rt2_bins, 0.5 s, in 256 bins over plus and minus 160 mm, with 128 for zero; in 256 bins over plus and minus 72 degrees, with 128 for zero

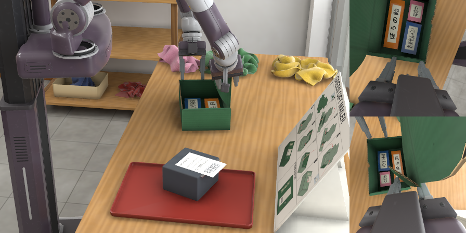R 513 -101 159, 14 61 -78, 99 -2 16, 42. L 423 126 85, -1 -43 -90, -100 2 0, 60. Base. Camera 262 -1771 896, 5 89 -45, 100 -5 0

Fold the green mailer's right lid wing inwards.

0 126 130 127 128 128 128 185 128 128 128 128 128 128 92 128 128 128
